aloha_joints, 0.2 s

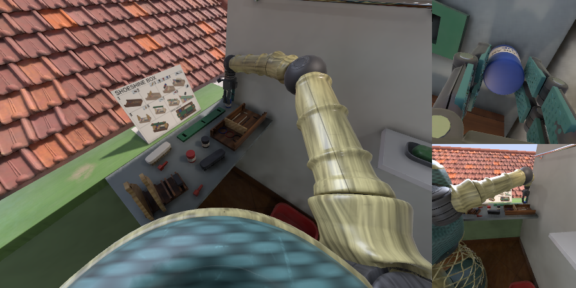R joints 103 12 50 48 -55 -74 -27, 1009 -132 58, 0 -1 -100, 79 -61 0, 41. Torso joints 643. Base. Camera 128 -4 609, 66 -3 -75, -5 -100 0
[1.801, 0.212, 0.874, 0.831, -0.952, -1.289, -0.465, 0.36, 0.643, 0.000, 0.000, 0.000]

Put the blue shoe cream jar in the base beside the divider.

[1.808, 0.214, 0.874, 0.837, -0.950, -1.291, -0.462, 0.31, 0.644, 0.000, 0.000, 0.000]
